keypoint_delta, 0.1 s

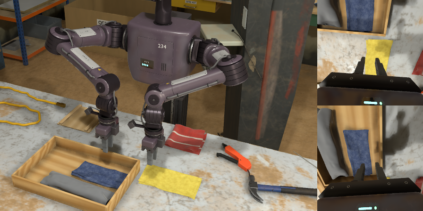R -173 991 1272, -1 100 -2, 37 2 93, 31. L 8 992 1201, -1 100 -2, 38 3 93, 30. Base. Camera 1114, 2 53 85, 100 -3 0

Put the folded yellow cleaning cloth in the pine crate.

R539503505500499499500500499 L541503504500500498500499498 B500500500
